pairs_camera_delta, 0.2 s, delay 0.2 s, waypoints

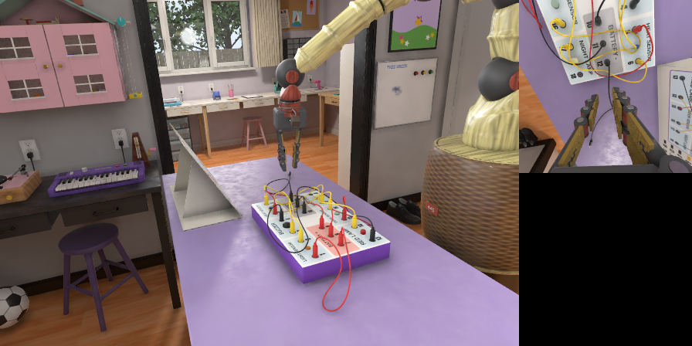R 95 -34 1038, 3 88 46, -99 10 -14, 26. Base. Camera 490, -6 -94 -34

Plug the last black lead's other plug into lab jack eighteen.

position x=+4 y=-18 z=+61 rotation rx=-3.2 ry=-32.7 rz=-12.6 | base forward=+0 left=+1 turn_left=+0.0
